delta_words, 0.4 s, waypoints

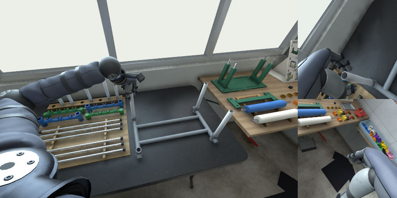R 540 274 25, 0 100 0, 81 0 58, 96, tips 15 -12 123, 21 106 124, 4 106 125, -13 107 122, -28 104 102. L -87 407 460, -2 100 -5, -31 -5 -95, 30, tips 15 -22 124, 23 -68 125, 6 -68 125, -10 -41 58, -22 -40 52. Base. Head 26 43. Camera 618, 0 68 73, 100 0 0

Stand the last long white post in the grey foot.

R down 1 away 1 tipaway 0 L left 51 up 62 away 46 ccw 5 open 7t500503500i500495500m500495501r500500505l500500506 B500500500
